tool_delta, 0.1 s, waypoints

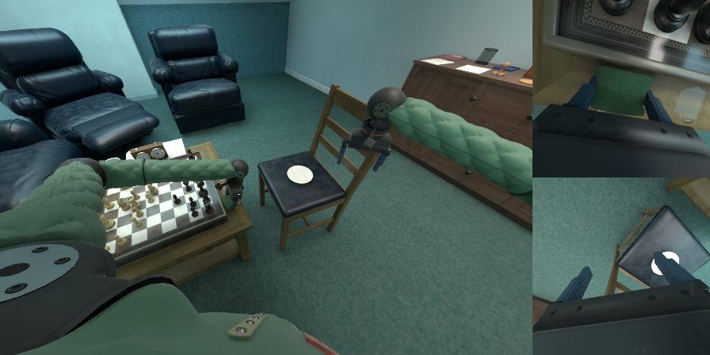R 320 414 471, 0 100 0, -95 0 31, 110. L -184 721 533, -30 94 -15, -45 -1 89, 77. Camera 1211, 0 72 70, 100 0 0

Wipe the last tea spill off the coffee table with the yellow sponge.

R500500500500500500500 L500474500502500496498
